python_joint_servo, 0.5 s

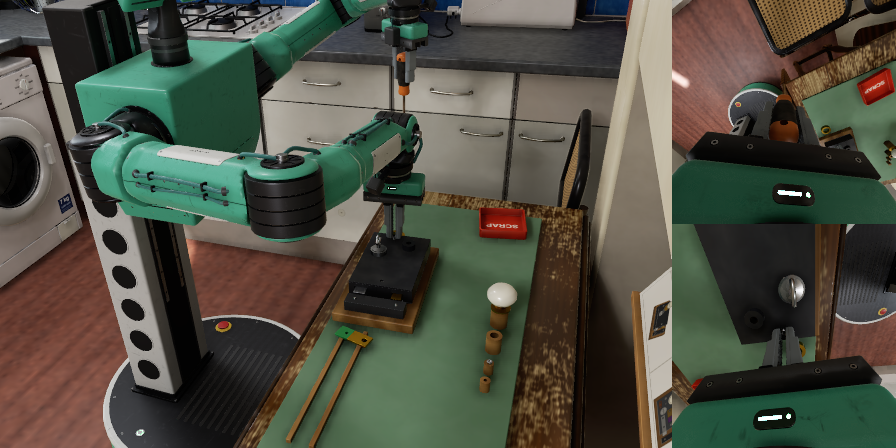R joints 97 19 -99 106 94 -82 -8, 501 2 826, 0 0 -100, -100 -8 0, 7. L joints 129 73 -101 121 113 -106 104, 422 367 1022, 1 -1 -100, 81 -59 1, 31. Torso joints 479. Base. Camera 786 -1013 1469, -32 80 -51, 94 35 -5
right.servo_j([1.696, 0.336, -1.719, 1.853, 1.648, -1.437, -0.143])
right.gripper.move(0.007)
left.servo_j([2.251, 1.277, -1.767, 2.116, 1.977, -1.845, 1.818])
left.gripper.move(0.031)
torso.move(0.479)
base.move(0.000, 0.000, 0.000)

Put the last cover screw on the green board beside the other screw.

right.servo_j([1.694, 0.340, -1.704, 1.856, 1.649, -1.449, -0.319])
right.gripper.move(0.000)
left.gripper.move(0.000)
